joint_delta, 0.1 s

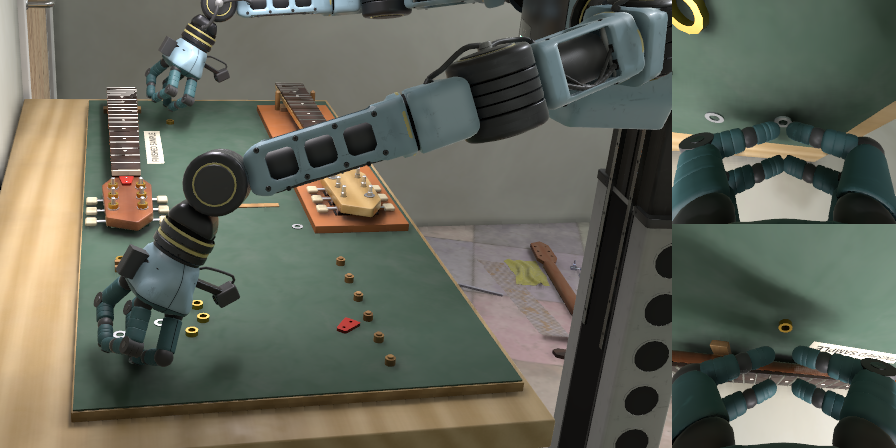R joints 68 42 -66 46 -95 54 65, 695 -371 46, 49 20 -85, -38 93 0, 14, tips 19 -15 109, 19 15 109, -19 15 109, -19 -15 109. L joints 84 42 -110 45 -93 42 122, 685 465 24, 48 19 -86, -36 93 0, 5, tips 19 10 109, 19 -11 110, -19 -6 108, -19 6 108. Torso joints 718. Base. Camera 580 1346 574, -12 -91 -40, -99 10 7

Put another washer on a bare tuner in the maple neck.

R499503500504500500502501t500500500i500500500m500500500r500500500 L555558485634463535532495t500496498i500505497m500502499r500499499 B500500500
